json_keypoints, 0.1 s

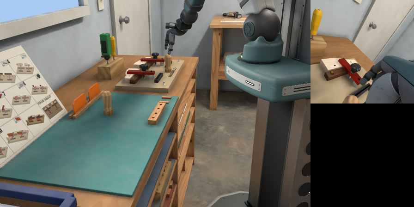R 209 -569 942, 22 -17 -96, -6 -99 16, 30, tips 15 15 124, 15 78 125, 6 43 75. Base. Camera 671 857 1284, -24 -89 -39, -96 27 -3
{"arm": {"points": [182.6, -548.4, 1056.7, 211.0, -544.2, 937.5, 208.0, -593.7, 945.6], "thumb": [15.2, 15.5, 124.0], "index": [15.0, 78.1, 125.1], "middle": [6.0, 43.3, 74.8]}, "base": [0.0, 0.0, 0.000]}

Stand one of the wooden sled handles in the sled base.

{"arm": {"points": [193.7, -558.8, 1060.6, 209.1, -545.5, 939.7, 211.4, -595.1, 944.8], "thumb": [15.2, 15.9, 124.0], "index": [14.8, 78.8, 125.1], "middle": [6.0, 43.3, 74.9]}, "base": [0.0, 0.2, 0.000]}
